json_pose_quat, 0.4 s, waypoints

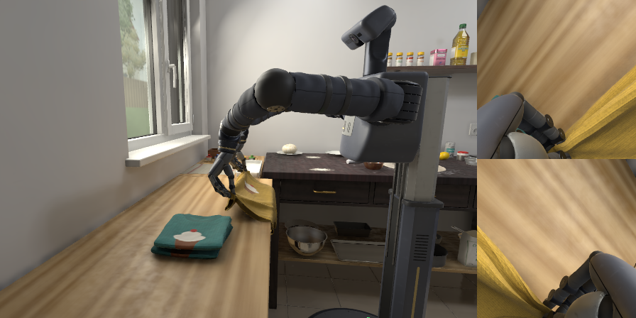R 520 -263 936, -47 -21 -86, 88 0 -48, 0, tips 15 37 125, 21 52 126, 1 51 127, -13 47 122, -28 49 110. L 520 115 938, -46 21 -86, -88 0 48, 0, tips 16 -38 125, 22 -53 126, 5 -51 127, -13 -47 122, -28 -49 109. Base. Camera 377 980 1206, 13 -98 -17, -99 -13 0
{"right": {"position": [0.520, -0.263, 0.936], "rotation": [0.101, -0.664, -0.700, 0.245], "gripper": 0.000, "thumb": [0.015, 0.037, 0.125], "index": [0.021, 0.052, 0.126], "middle": [0.001, 0.051, 0.127], "ring": [-0.013, 0.047, 0.122], "little": [-0.028, 0.049, 0.110]}, "left": {"position": [0.520, 0.115, 0.938], "rotation": [0.101, 0.663, -0.701, -0.244], "gripper": 0.000, "thumb": [0.016, -0.038, 0.125], "index": [0.022, -0.053, 0.126], "middle": [0.005, -0.051, 0.127], "ring": [-0.013, -0.047, 0.122], "little": [-0.028, -0.049, 0.109]}, "base": [0.000, 0.000, 0.000]}

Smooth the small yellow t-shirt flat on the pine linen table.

{"right": {"position": [0.544, -0.264, 0.914], "rotation": [0.104, -0.662, -0.699, 0.248], "thumb": [0.021, 0.078, 0.103], "index": [0.018, 0.027, 0.113], "middle": [0.005, 0.038, 0.119], "little": [-0.028, 0.050, 0.109]}, "left": {"position": [0.545, 0.116, 0.916], "rotation": [0.102, 0.662, -0.701, -0.247], "thumb": [0.021, -0.079, 0.103], "index": [0.019, -0.030, 0.115], "middle": [0.005, -0.036, 0.119]}}
